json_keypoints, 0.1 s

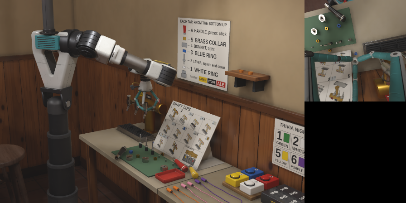R 484 -261 198, -1 0 -100, 96 29 -1, 16, tips 0 -15 167, 12 7 167, -13 7 167. Base. Camera -1595 -1310 882, 87 42 -25, 43 -90 0
{"arm": {"points": [484.9, -261.4, 317.5, 466.7, -266.5, 197.6, 501.3, -256.0, 197.4], "thumb": [0.0, -14.7, 166.8], "index": [11.7, 6.8, 167.1], "middle": [-13.4, 7.4, 167.2]}, "base": [0.0, 0.0, 0.000]}

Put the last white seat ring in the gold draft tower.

{"arm": {"points": [539.7, -234.7, 343.1, 530.2, -239.0, 223.1, 550.0, -230.9, 223.1], "thumb": [0.0, -12.4, 165.8], "index": [9.1, 5.0, 165.3], "middle": [-10.7, 5.8, 166.0]}}
